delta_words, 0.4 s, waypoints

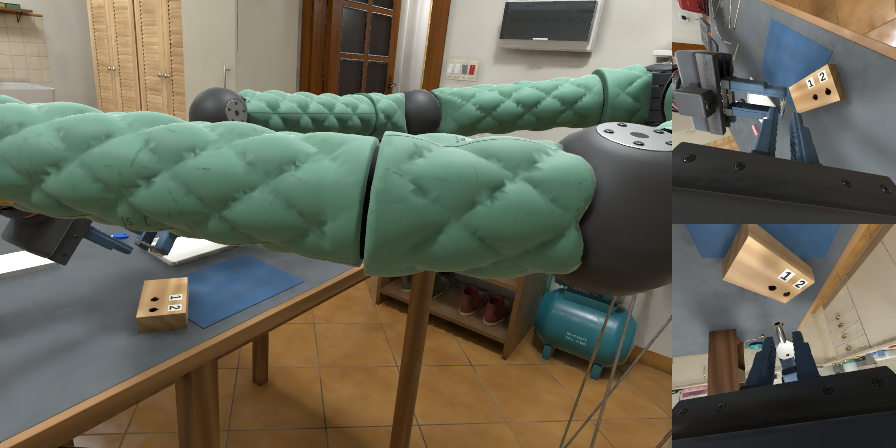R -222 239 555, -27 70 -66, 93 0 -38, 22. L -241 217 516, 29 63 72, -35 77 -54, 15. Camera 349, 2 34 94, 100 -7 0

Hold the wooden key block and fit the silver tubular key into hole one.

R right 0 tipaway 0 close 5 L right 3 down 3 away 4 ccw 1 tipleft 1
